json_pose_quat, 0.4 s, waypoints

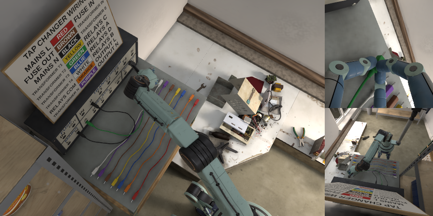R 633 -345 35, 13 -69 -71, -79 -50 35, 3, tips 0 -12 145, 3 2 141, -10 8 146. Base. Camera 298 244 1246, 16 -36 -92, -84 -54 7
{"arm": {"position": [0.633, -0.345, 0.035], "rotation": [0.308, 0.839, -0.392, 0.218], "gripper": 0.003, "thumb": [0.000, -0.012, 0.145], "index": [0.003, 0.002, 0.141], "middle": [-0.010, 0.008, 0.146]}, "base": [0.000, 0.000, 0.000]}

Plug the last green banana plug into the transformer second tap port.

{"arm": {"position": [0.633, -0.343, 0.042], "gripper": 0.000, "thumb": [0.000, -0.002, 0.141], "index": [0.003, 0.003, 0.141], "middle": [0.000, -0.004, 0.137]}}
